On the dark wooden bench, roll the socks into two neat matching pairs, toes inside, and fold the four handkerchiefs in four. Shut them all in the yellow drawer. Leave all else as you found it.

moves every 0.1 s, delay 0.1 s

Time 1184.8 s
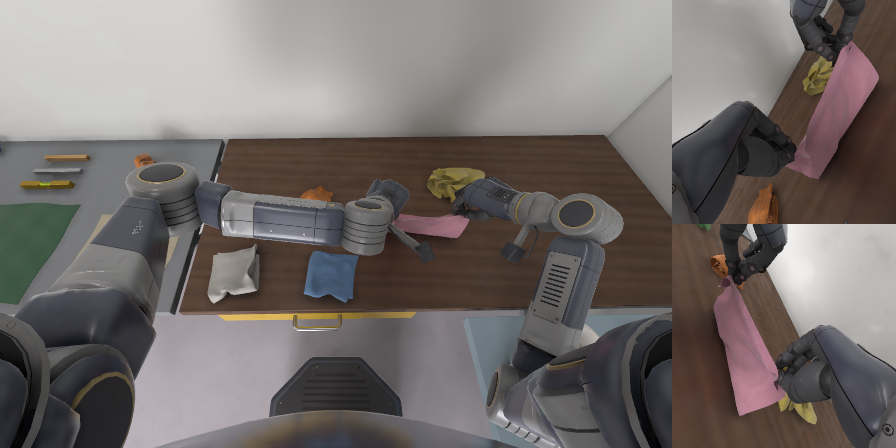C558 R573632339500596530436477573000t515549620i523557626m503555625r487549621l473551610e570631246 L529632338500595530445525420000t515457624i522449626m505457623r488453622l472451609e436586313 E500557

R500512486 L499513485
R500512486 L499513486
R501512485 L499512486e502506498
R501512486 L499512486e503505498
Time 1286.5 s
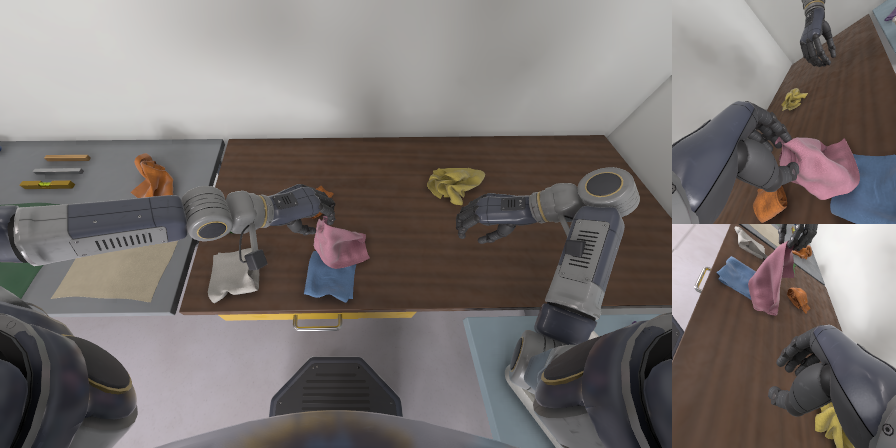C558 R580638329490599503407490535028t515525624i521569625m504568625r487569622l473571610e586623260 L492627330534592518418539457028t515474624i521432625m504432625r488431622l472429609e384565284 E500557

R508497499e510495498 L505489500500500501500
R508497499e509495499 L506489500499500501500
R508497499501500501500e509495499 L505489500m499500500
R508497499e509495498 L505489500500500501500
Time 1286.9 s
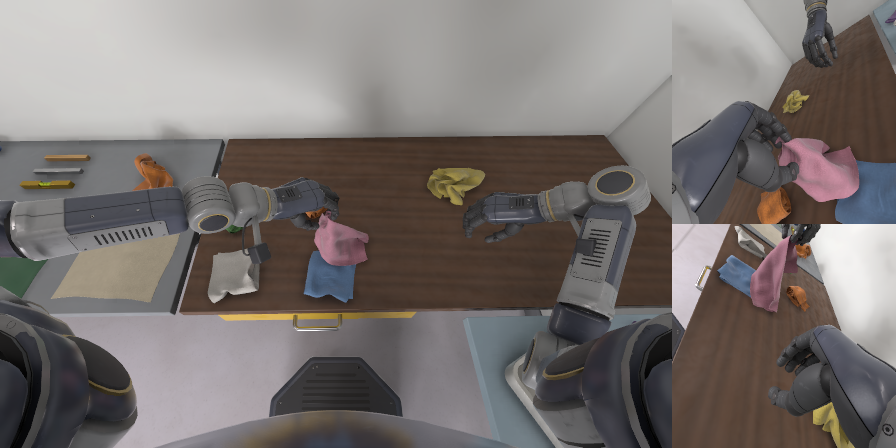C558 R583636329490599503407490535028t515525624i521569625m504568625r487569622l473571610e590621259 L494622331533593517418537457028t515474624i521432625m504432625r488431622l472429609e385563286 E500557

R509497499e510494499 L506488500500500501500
R510497499e510494499 L507487500499500501500i501500500
R511497499500500501500e510494499 L508487501499500501500m501500500
R511496499e510493499 L509486501500500501500
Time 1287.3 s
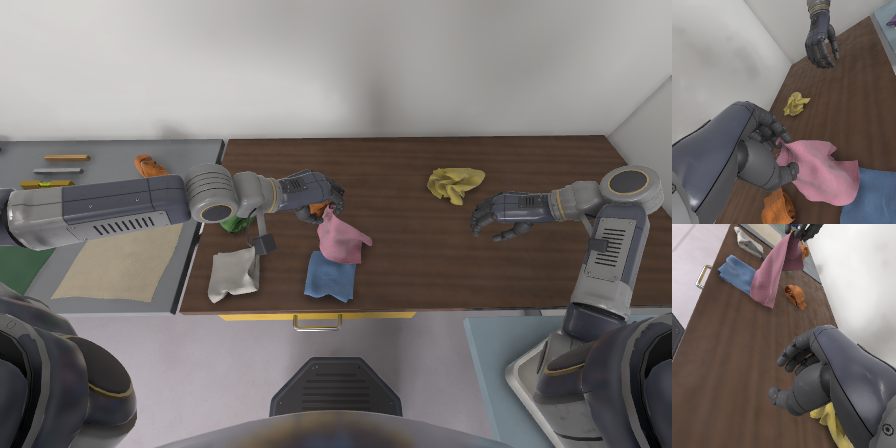C558 R588635329489599504407489535028t515525624i521569625m504568625r487569622l473571610e594619258 L497617331531594516417535457028t515474624i521432625m503432625r488431622l472429609e387561289 E500557

R512496499501500501500e511492499 L509486501500500502500
R513496499501500501500e513491497 L510487500499500502500i499500500
R514496499e515489496 L511487501
R514496499e516488496 L513488501499500501500
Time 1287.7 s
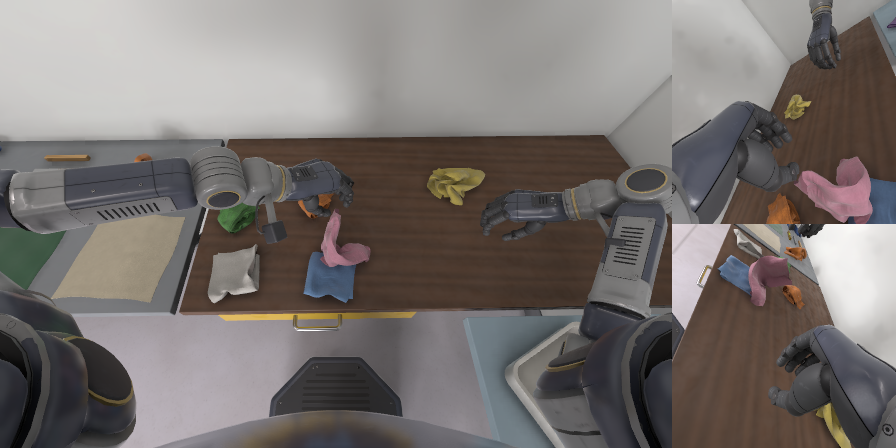C558 R593634329488599505407487535028t515525624i521569625m504568625r487569622l473571610e600615256 L501612332529595515416532456028t515474624i521432625m504432625r488431622l472429609e391558293 E500557

R515496499500500501500e516487496 L513490501499500502500
R516496500501500502500e516486497 L514492502
R516496500501500502500e515486497 L516493502500500501500
R517496499501500502500e512487500 L517494502
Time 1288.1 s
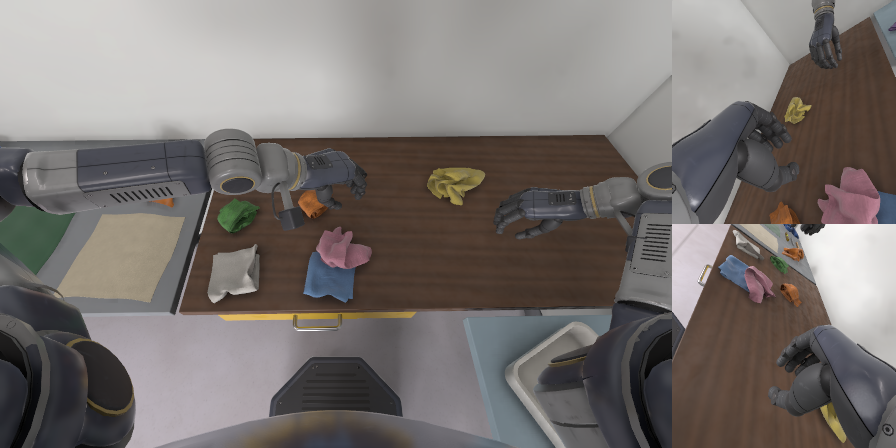C558 R600632329486599505407485535028t515525624i521569625m504568625r487569622l473571610e607609255 L507607333527595514415530456028t515474624i521432625m504432625r488431622l472429609e396556299 E500557

R518495499501499502500 L519494502
R518495499501499502500 L520495503
R518495499501499502500 L522495503
R519495499501499503500 L523495504
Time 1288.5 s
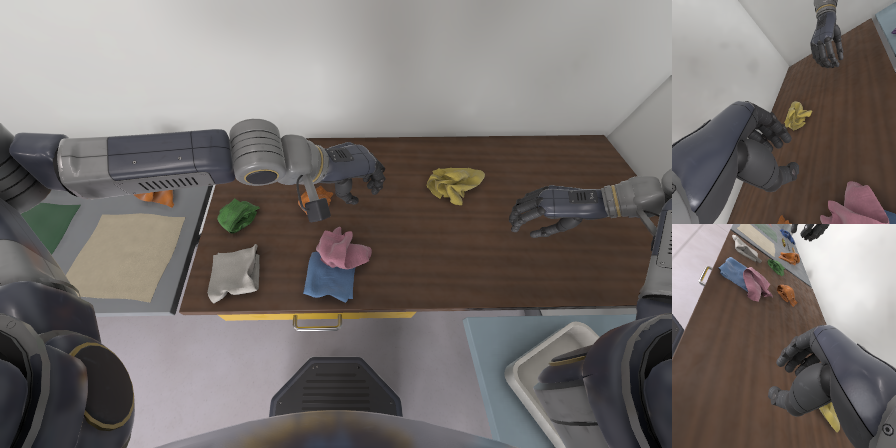C558 R608631329482598506408481533028t515525624i521569625m504568625r487569622l473571610e610604256 L516605335526596514415529456028t515474624i521432625m504432625r488431622l472429609e404557306 E500557

R519495499501499503500 L524496503
R518495499501499502500 L525496503
R517495499501499502500 L525496503
R517496499501499502500 L524497502e525499512
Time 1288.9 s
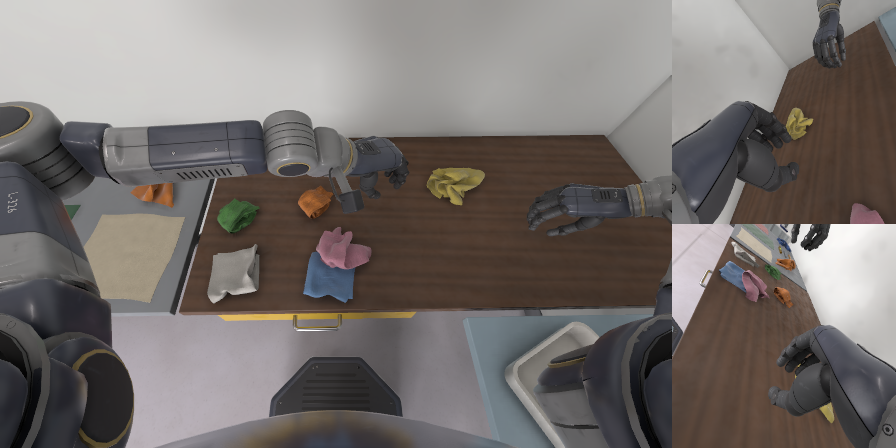C558 R617629329478597508408476532028t515525624i521569625m504568625r487569622l473571610e613599260 L527604337526596514415529456028t515474624i521432625m504432625r488431622l472429609e415558312 E500557

R516496499501499502500 L524497502e525498511
R514497499501499502500 L524497502e525500510
R513498499501499502500 L523498501e525502509
R512498499501500502500 L522499500e522501507
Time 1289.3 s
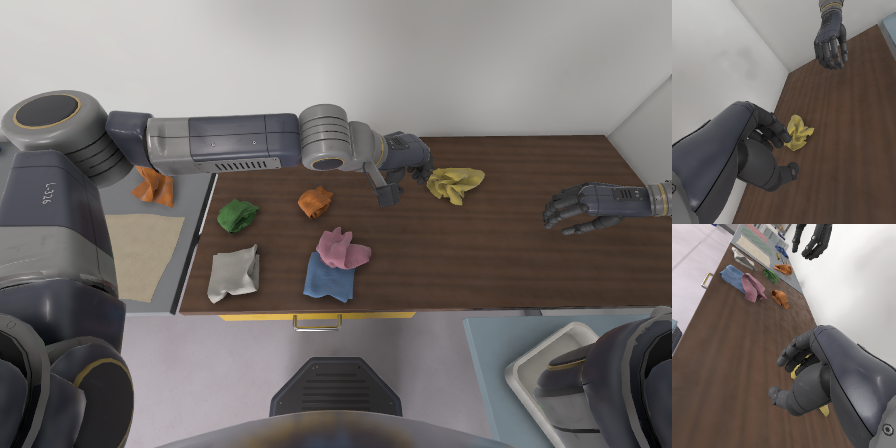C558 R624628329474596509409472530028t515525624i521569625m504568625r487569622l473571610e615594263 L539603338526596514415529456028t515474624i521432625m504432625r488431622l472429609e425558316 E500557

R511498499501500502500 L521499499
R510499499 L519499499
R509499499 L518499499
R507499499500500501500 L517500499
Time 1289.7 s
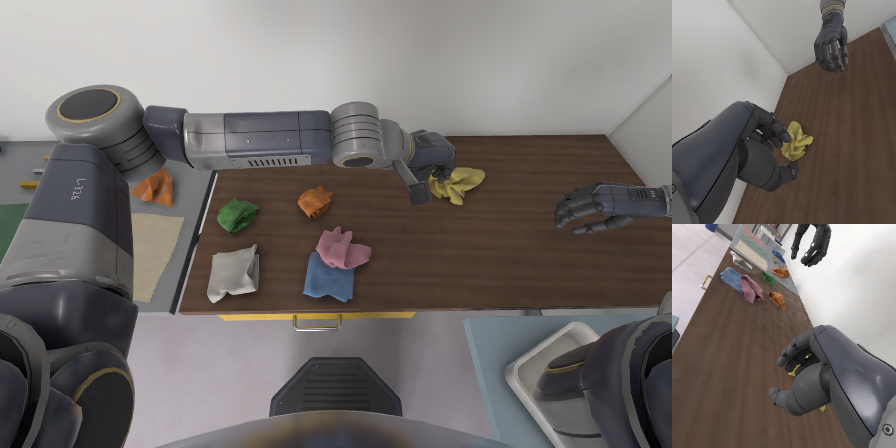C558 R629627330471595510409470529028t515525624i521569625m504568625r487569622l473571610e617589267 L548602339526596514415529456028t515474624i521432625m504432625r488431622l472429609e434558318 E500557

R506499498 L517501499
R506499499 L516501499e518499503
R506499499500500500500 L514500499
R504499498500500501500 L513500499
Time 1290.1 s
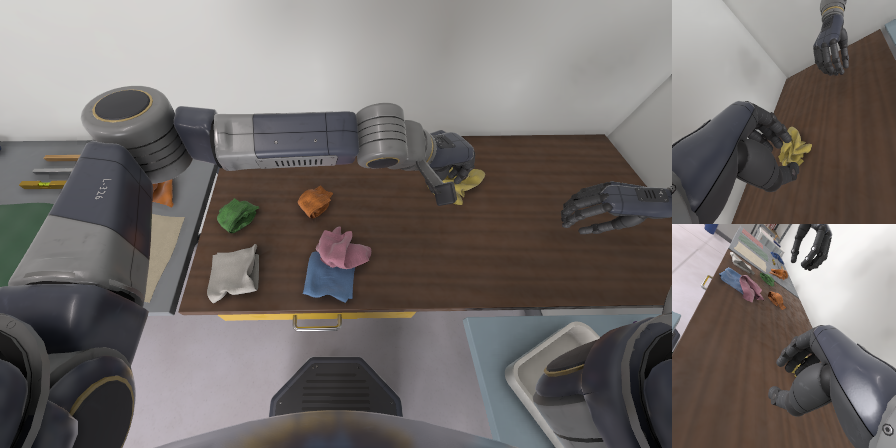C558 R632628330470595510410469529028t515525624i521569625m504568625r487569622l473571610e617585270 L556603339526596514415529456028t515474624i521432625m504432625r488431622l472429609e442558319 E500557

R503498498 L512501498
R503498499501500500500 L511501499
R502498499501500500500 L511500499
R502499499 L510501499
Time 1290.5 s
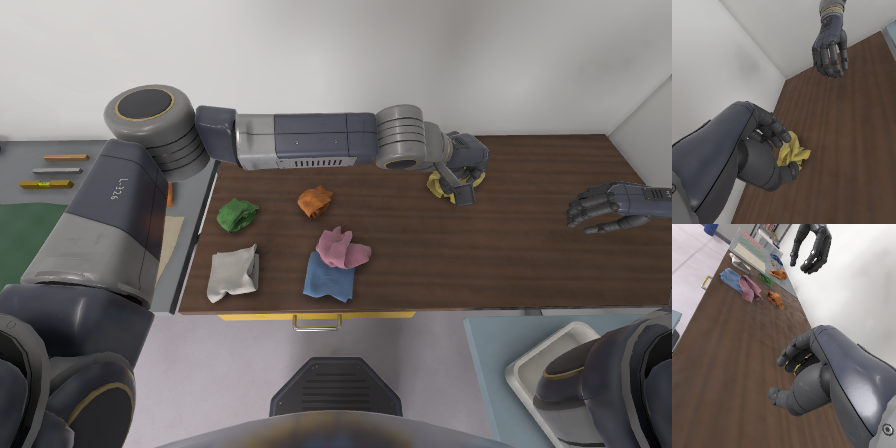C558 R635627330469595510410467529028t515525624i521569625m504568625r487569622l473571610e617581273 L561603339526596514415529456028t515474624i521432625m504432625r488431622l472429609e447559319 E500557

R502499498e499484514 L509501499
R500499498500500500500e500487510 L508501499
R499499498 L507501499
L507501498
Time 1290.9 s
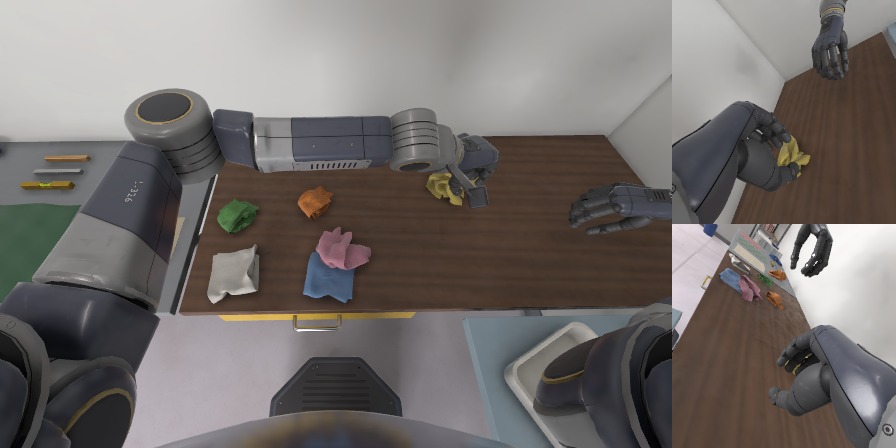C558 R636628329469594510410467529028t515525624i521569625m504568625r487569622l473571610e617577276 L566605339526596514415529456028t515474624i521432625m504432625r488431622l472429609e451560319 E500557

L507500499
L504500499
R497498498
hold
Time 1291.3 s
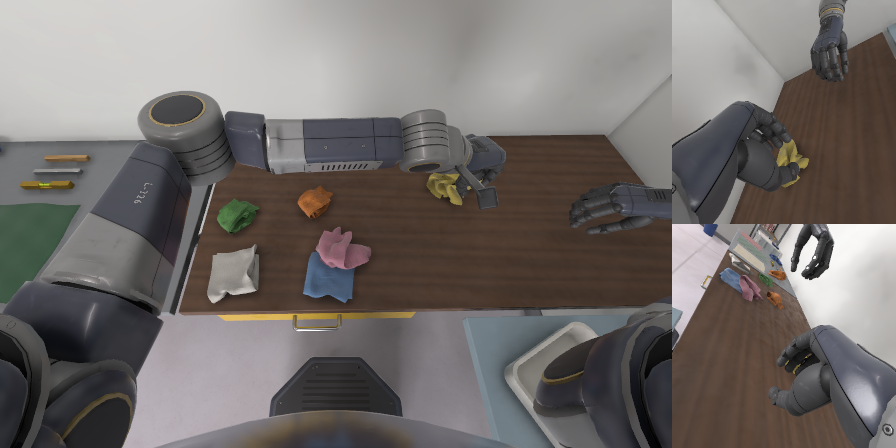C558 R636628330469594510410467529028t515525624i521569625m504568625r487569622l473571610e617577276 L569605339526596514415529456028t515474624i521432625m504432625r488431622l472429609e454560319 E500557

hold
hold
hold
L498499499
L497499499
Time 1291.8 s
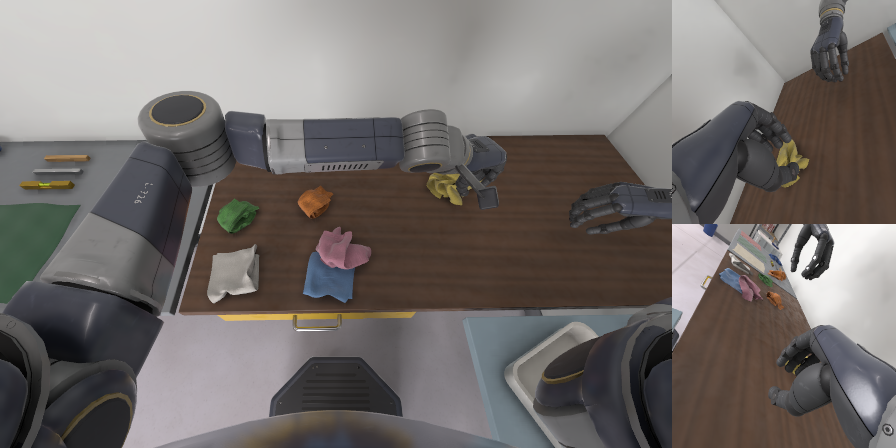C558 R636628330469594510410467529028t515525624i521569625m504568625r487569622l473571610e617577276 L569605339526596514415530456028t515474624i521432625m504432625r488431622l472429609e454560319 E500557

hold
hold
R497499498t500499500i500501500m500501500r500502500l500501500 L498500499500499500500t500501500i500499500m500499500r500499500l500499500
R492499498t500496500i500504500m500504500r500504500l500504500 L495501499499498500500t500504500i500496500m500496500r500496500l500496500
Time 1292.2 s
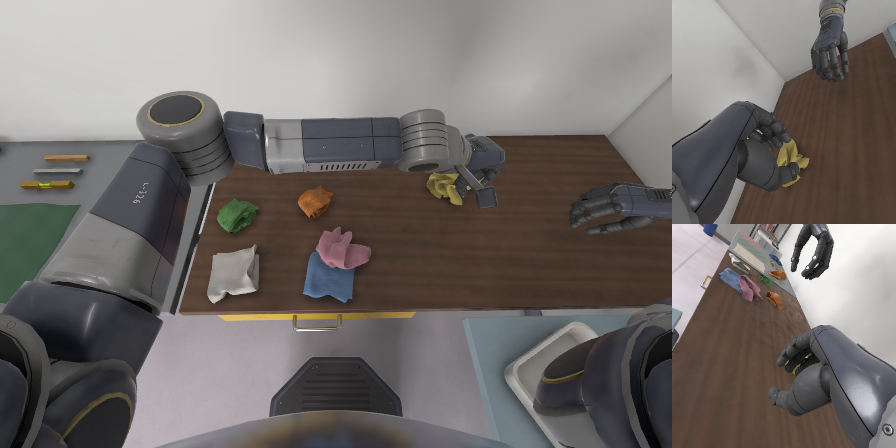C558 R636628330469594510410467529029t515525624i521569625m504568625r487569622l473571610e617578276 L568605339526596514415530455028t515475624i521431625m504431625r488431622l472429609e453560319 E500557

R486500498500501499500 L491503499499497501500
R482500497500502499500 L489503499500496501500e494499500
R481499497500502499500e498522479 L487504500499496501500e494498500
R480500498500502499500e497522482 L486505500499495501500
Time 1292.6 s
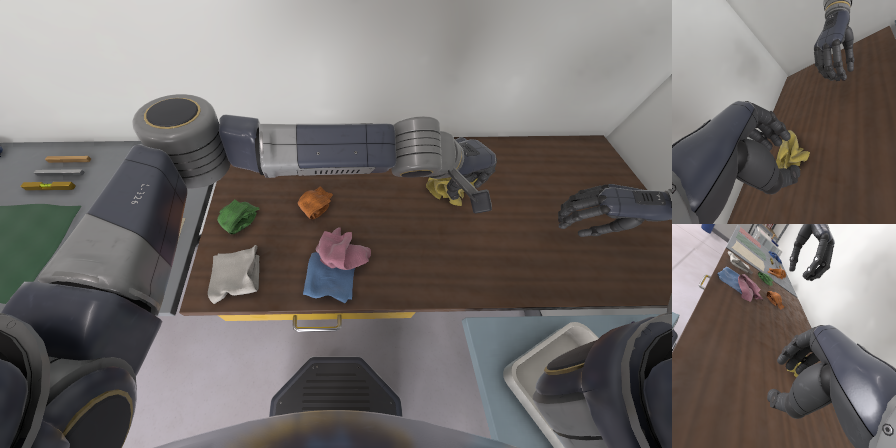C558 R629629329470595511410469531036t515521624i521573625m504572625r487573622l472575610e617589265 L564608339524596514418528451035t515478624i521428625m504428625r488427622l472426609e450561319 E500557

R478501499499502499500e496521484 L485506500499495502500
R476500500499502498500 L483505501499494502500
R473502499499502498500 L481508501498493502500
R470501498500502498500 L479509500498493502500
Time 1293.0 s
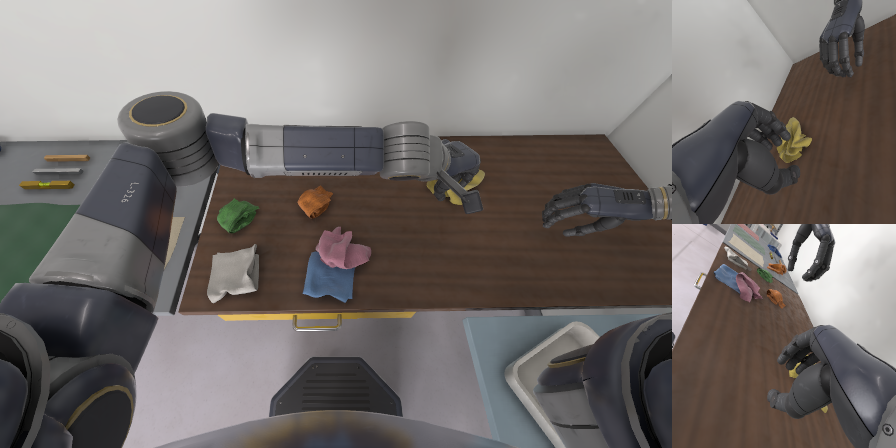C558 R620629329473596510410472534036t515521624i521573625m504572625r487573622l472575610e615597258 L557610340520597514422524442035t515478624i521428625m504428625r488427622l472426609e446561319 E500557

R467502498500503498500 L477510501498493502500
R465503498499504497500 L475511500498492502500e488503499
R463503499499503497500 L474511500498491503500e489502499
R461504499499503497500 L472512500498490503500e487502499
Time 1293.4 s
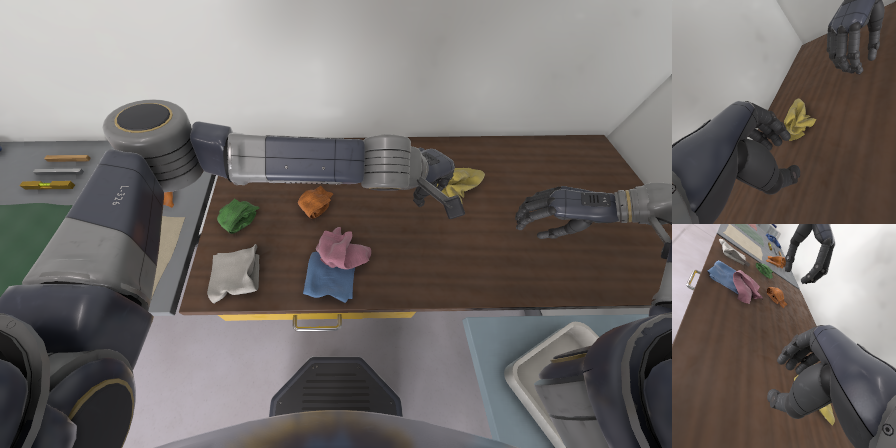C558 R605631329478597510411476539036t515521624i521573625m504572625r487573622l472575610e609607252 L546615341515598513429520433035t515478624i521428625m504428625r488427622l472426609e440563319 E500557

R460505498499504497500e485518490 L471514500498490503500
R459504498498504497500e484515491 L471513500497490503500
R458504499498504497500e483514494 L470514499497490503500
R458506499498504497500e483515495 L469516499497490502500
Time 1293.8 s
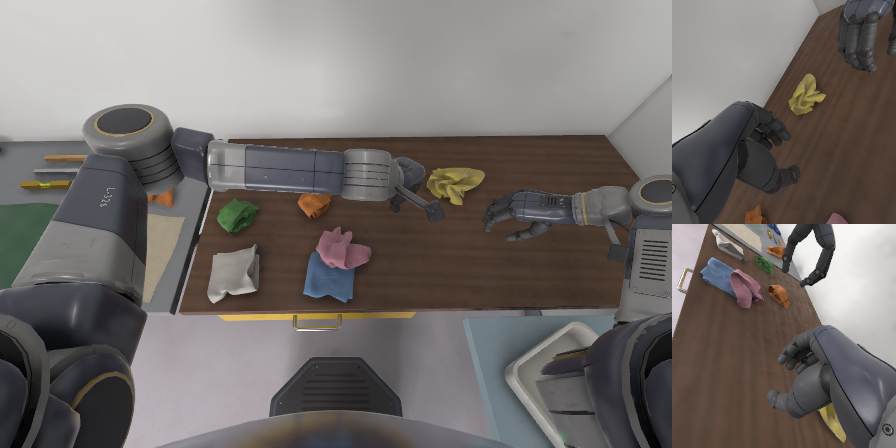C558 R587633329484598508413482545036t515521624i521573625m504572625r487573622l472575610e601614247 L533621341509599511440514422035t515478624i521428625m504428625r488427622l472426609e434564318 E500557

R459506499498505496500e483514496 L470514499497490502500
R461506499498505496500e484513498 L471514499497490502500
R463507499498505496500e485511499 L472514499497491502500
R465507498498504497500 L474513499497491502500
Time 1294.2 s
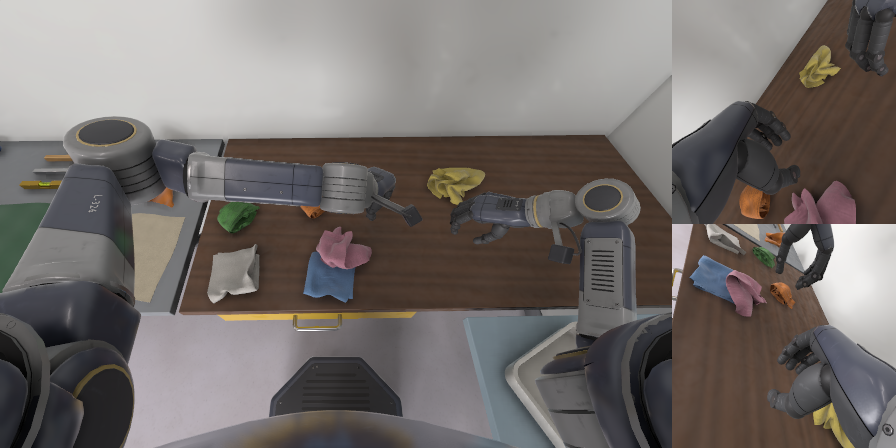C558 R571636329491599506415489552036t515521624i521573625m504572625r487573622l472575610e594620246 L521628341505600507452509413035t515478624i521428625m504428625r488427622l472426609e427568316 E500557

R467506498498504497500 L475513499497492502500
R470506499498503497500 L477512499497493501500
R473506499498503497500 L479510500498493501500
R476505499499503497500 L482509499498494501500
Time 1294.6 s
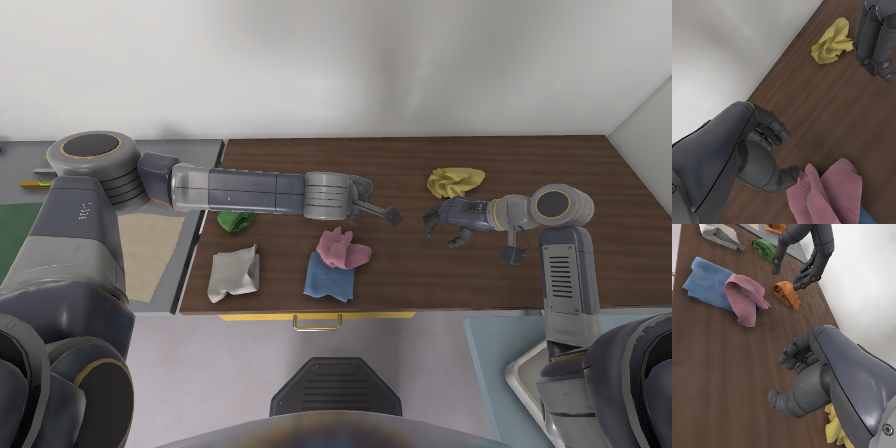C558 R558639328496600503418495557036t515521624i521573625m504572625r487573622l472575610e589623247 L511633341503600504462504407035t515478624i521428625m504428625r488427622l472426609e421571313 E500557

R478504499499503498500 L484509498498495501500
R482504499499502498500 L485508499499496501500e494500497
R483504499499502498500 L486507500499496501500e494500497
R485504499 L487506500499496501500
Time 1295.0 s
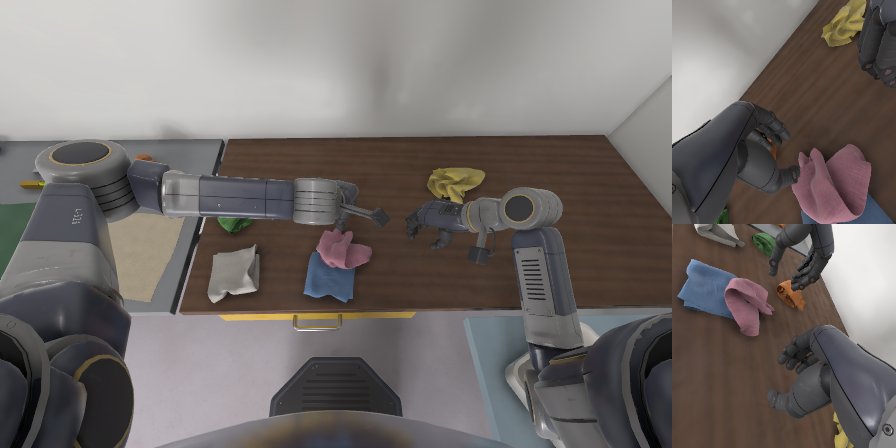C558 R550641328499600501420498560036t515521624i521573625m504572625r487573622l472575610e586625248 L504637341501600501469502405035t515478624i521428625m504428625r488427622l472426609e417572311 E500557

R486503499499501499500 L489505499499496501500
R491502499499501499500 L494503498
L498501499
hold
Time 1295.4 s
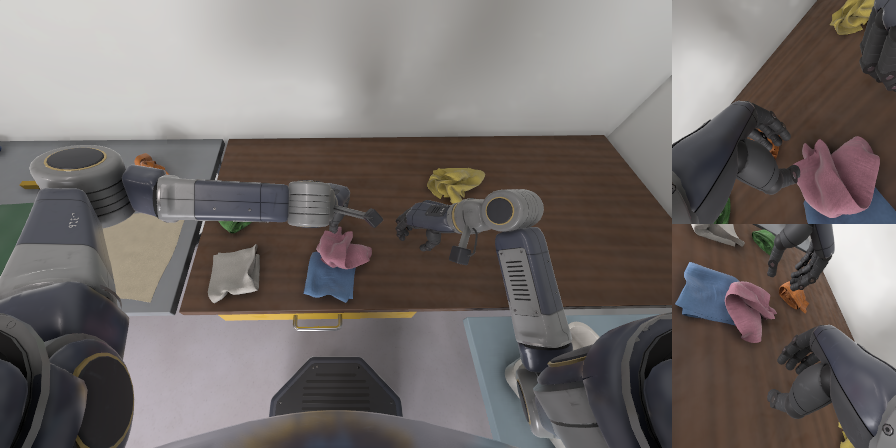C558 R546643328500600500421500561036t515521624i521573625m504572625r487573622l472575610e584626248 L501639340500600500472500404035t515478624i521428625m504428625r488427622l472426609e416573310 E500557

hold
hold
R500499499
L500499499
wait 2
Le500507498
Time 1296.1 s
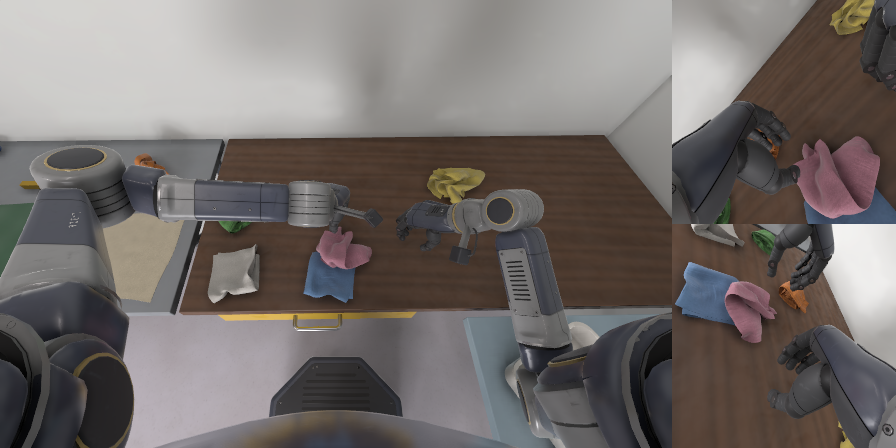C558 R546642328500600500421500561036t515521624i521573625m504572625r487573622l472575610e584626248 L502639341500600500472500404035t515478624i521428625m504428625r488427622l472426609e416573311 E500557

Le498524492
L500500499e497536487
Le500540484
Le502539482
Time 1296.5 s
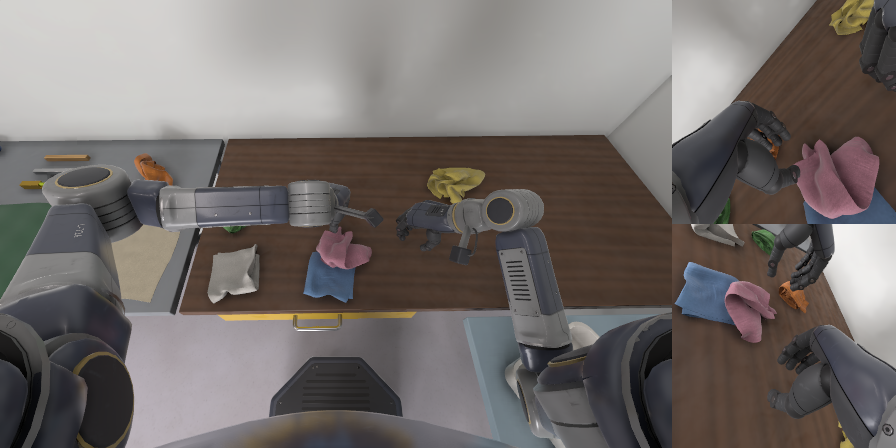C558 R546642328500600500421500561036t515521624i521573625m504572625r487573622l472575610e584626248 L502639341500600500472500404035t515478624i521428625m504428625r488427622l472426609e415586306 E500557

Le505538481
Le508536481
Le510534480
Le512532479
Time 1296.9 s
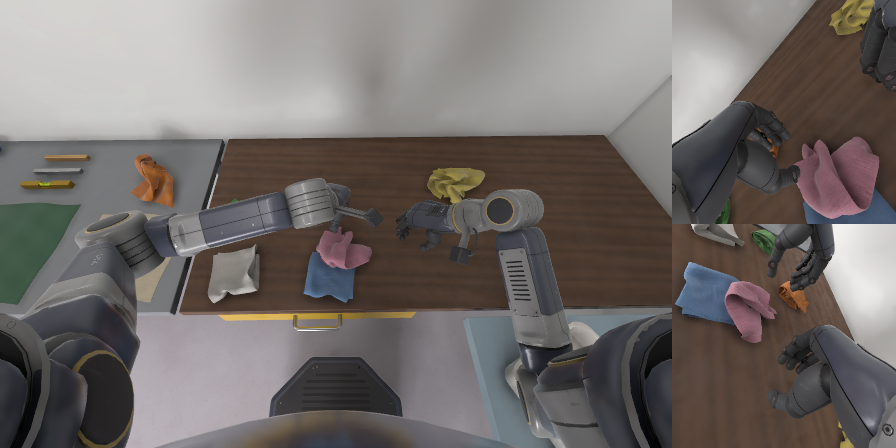C558 R546642328500600500421500561036t515521624i521573625m504572625r487573622l472575610e584626248 L502639341500600500472500404035t515478624i521428625m504428625r488427622l472426609e418602297 E500557

Le515530479
Rt500502500i500497500m500497500r500497500l500499500 L499499499e516527479
R498500499500502500500t501507499m500498499l500497500 L496498499500502500500e508518484
R496500499500504500500t500501500i500498500m500498500r500498500l500499500 L491496499501504500500
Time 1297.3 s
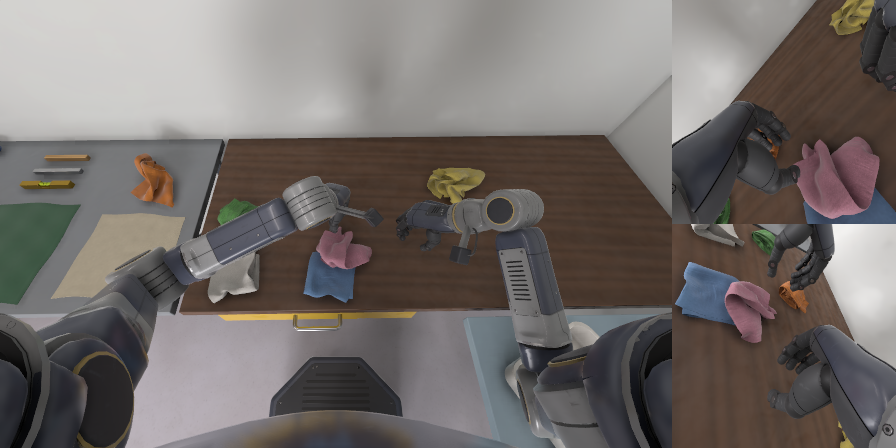C558 R546642328500600500421500561033t515522624i521571625m504571625r487571622l472574610e584626248 L501639341500600500472500404035t515478624i521428625m504428625r488427622l472426609e424613288 E500557

R494501500501504500500t500507499i500496499m500498500l500498500 L488493499501504499500
R492501500501505500500t500499501i500499500m500499501 L486492499501505499500
R491501500500506500500t500506499i500496499m500499499e495502498 L485491498502507499500
R491502500500508500500t500497501i500501501m500501500e494502498 L483490498502508499500
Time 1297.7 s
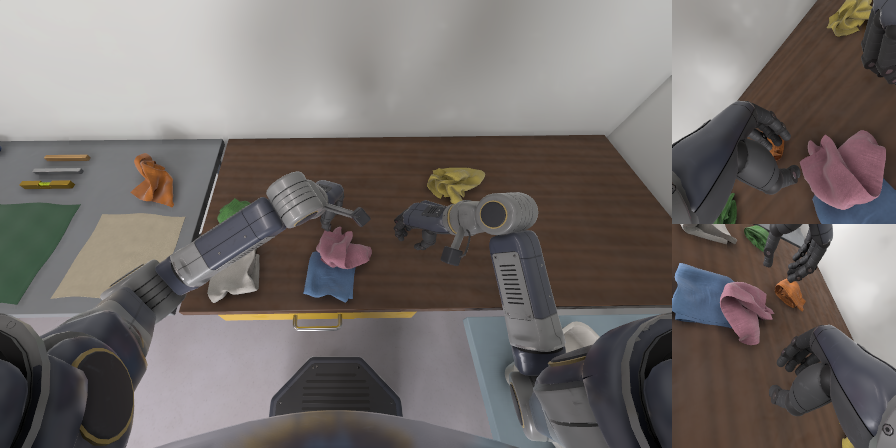C558 R543643329500600501426499567027t515527624i521568625m504569625r487570622l472572610e581627247 L496636341501600502464502407035t515478624i521428625m504428625r488427622l472426609e418614284 E500557

R490504501500509500500m500501500e489504497 L481490498502508499500
R488505501500510500500 L478489499502509499500
R486506501500510500500i500501500 L476489499502511499500
R485507501500511500500 L475490499502512499500
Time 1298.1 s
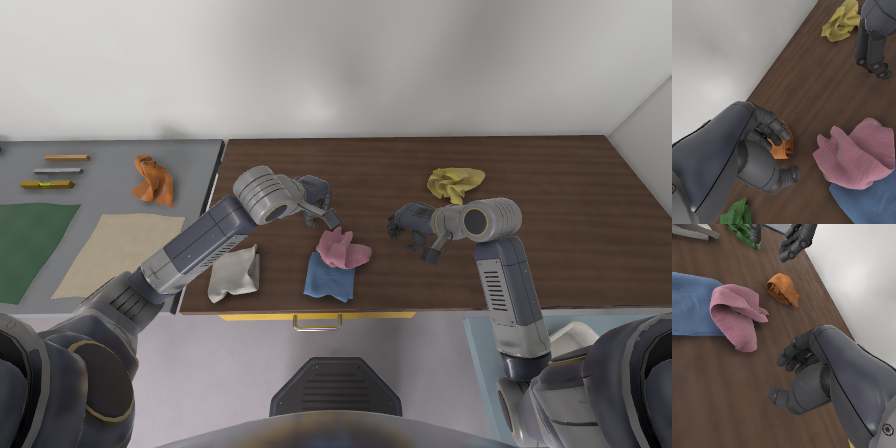C558 R539645330500600500436500577029t515525625i521569626m504570625r487570622l472572610e574630245 L487631341503600505452506412035t515478624i521428625m504428625r488427622l472426609e410613278 E500557

R484508501500512500500 L475490498502512499500
R484509501500513500500 L475491498503512498500e479492483
R483509501500513500500 L476493498502512498500
R483510501501514500500e446504486 L478495498501512499500
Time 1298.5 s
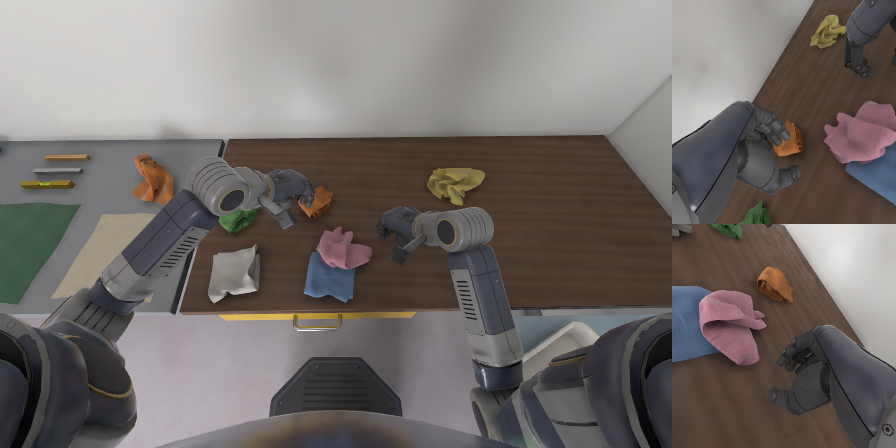C558 R532649331500600500452500587030t515525625i521569626m504570625r487570622l472572610e563632242 L477627340507599508437510423035t515478624i521428625m504428625r488427622l472426609e401610270 E500557

R484511501501515500500e429500481 L480495498501511499500
R485512499500514499500e442495484 L481496496501510499500
R487511499500512499500e464494488 L483497496501509499500
R489510499500510500500e477494490 L487498496501508499500
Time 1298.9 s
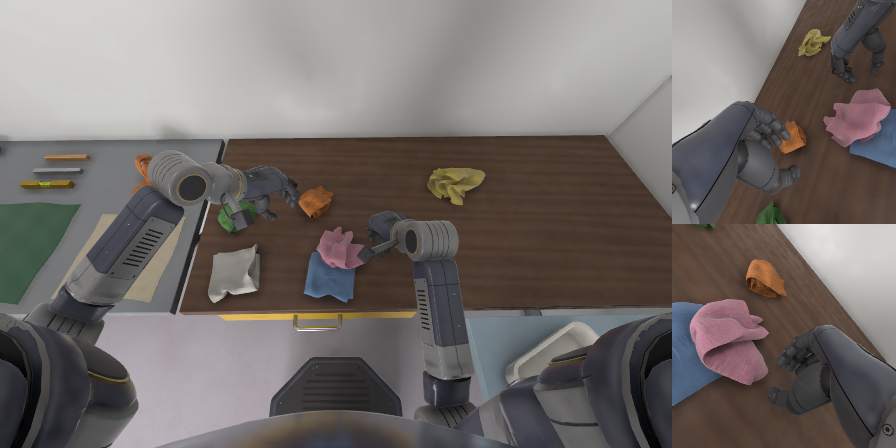C558 R525654331500600500471500596030t515525625i521569626m504570625r487570622l472572610e539631235 L468626339510599508425512435035t515478624i521428625m504428625r488427622l472426609e396608265 E500557

R491510500500509500500 L490498496501507499500
R492509500500508500500 L491498497501506499500
R492507500500507500500 L492498497500505500500
R493506500501506500500 L493499497500504500500
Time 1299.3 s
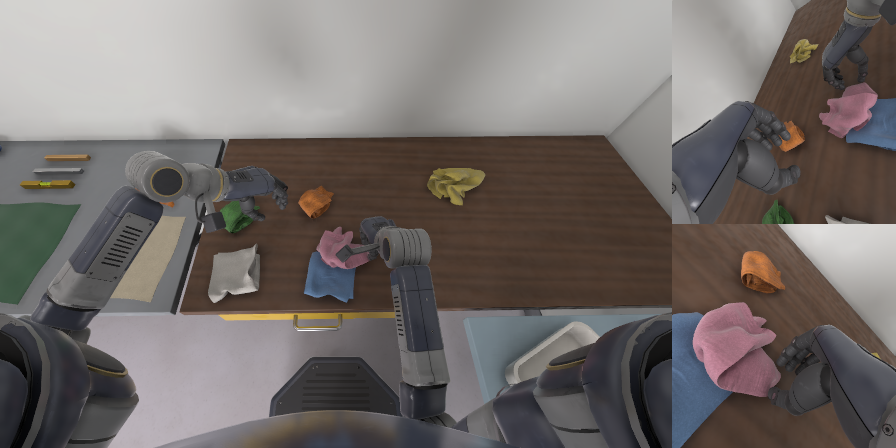C558 R520658332500600500484500599030t515525625i521569626m504570625r487570622l472572610e533629232 L463625338512599508419515443035t515478624i521428625m504428625r488427622l472426609e394607262 E500557

R496504500501504500500 L496500498500503500500
hold
hold
hold
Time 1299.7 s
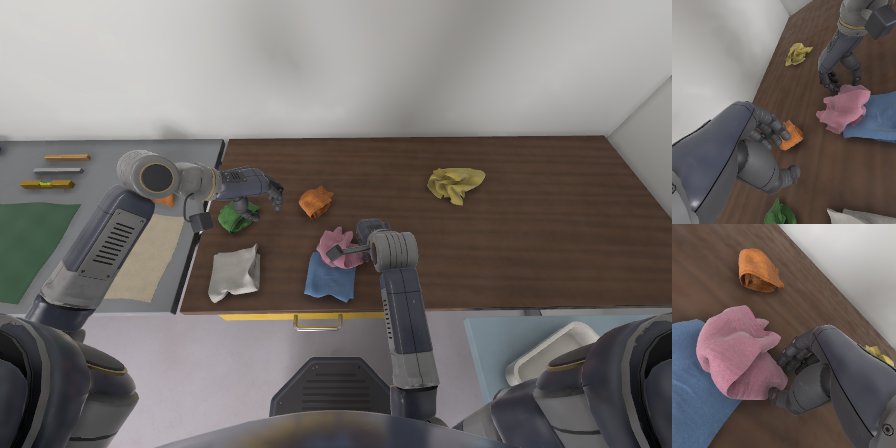C558 R518659331500600500489500599030t515524625i521569626m504570625r487570622l472572610e530627231 L461624338513599508417515446035t515478624i521428625m504428625r488427622l472426609e393606261 E500557

hold
L502499499
R502499499 L502500498
L502500498
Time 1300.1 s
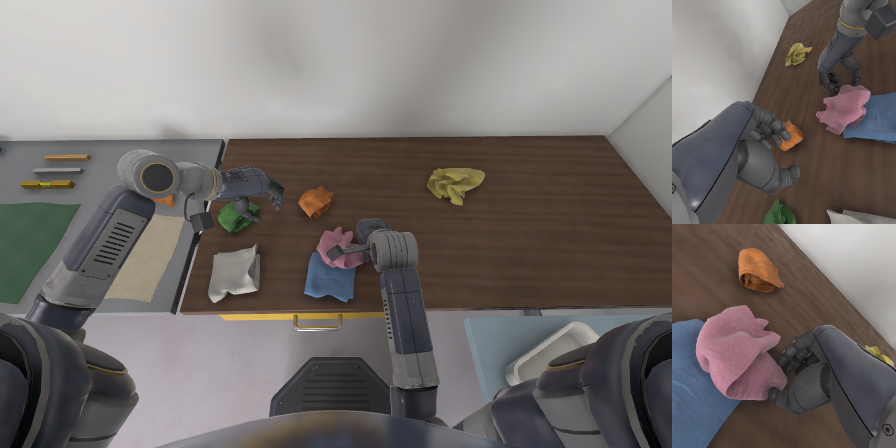C558 R518659331500600500489500599030t515524625i521569626m504570625r487570622l472572610e530627231 L461624337512599508417515446035t515478624i521428625m504428625r488427622l472426609e393606262 E500557

hold
R501500499
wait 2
R501502498
R501504498
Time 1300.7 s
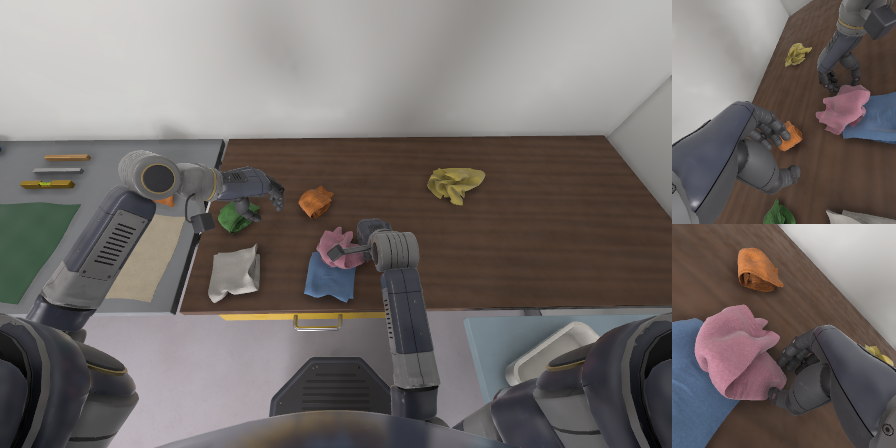C558 R518659331500600500489500599030t515524625i521569626m504570625r487570622l472572610e530627231 L461624337512599508417515446035t515478624i521428625m504428625r488427622l472426609e393606261 E500557

R500505499
R500506499
R500506498
R500505498499500500500
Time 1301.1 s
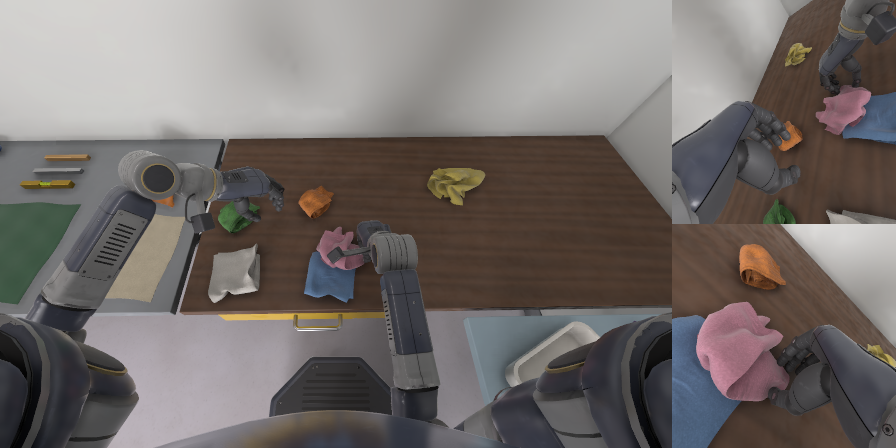C558 R518661331500600500489500599030t515524625i521569626m504570625r487570622l472572610e530627230 L461624337512599508417515446035t515478624i521428625m504428625r488427622l472426609e393606261 E500557

R501504499
R501503499
hold
hold
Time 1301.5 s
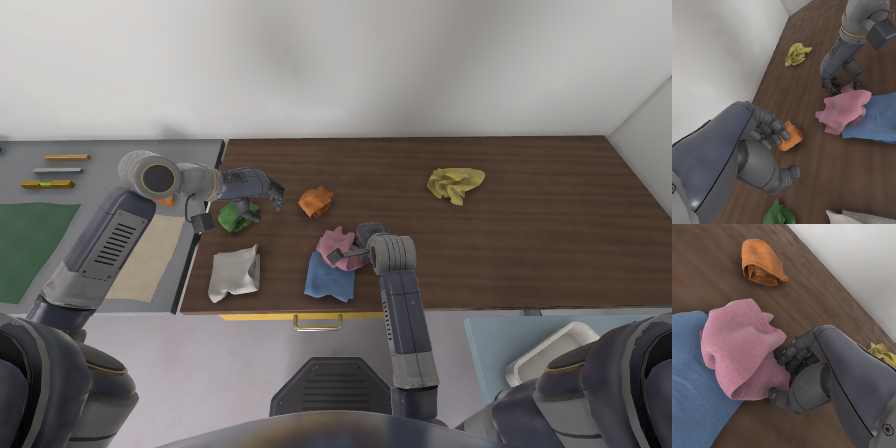C558 R518663331500600499489501599030t515524625i521570626m504570625r487570622l472572610e531627230 L461624337512599508417515446035t515478624i521428625m504428625r488427622l472426609e393606261 E500557

R501500499
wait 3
R501500499
R501502499
hold
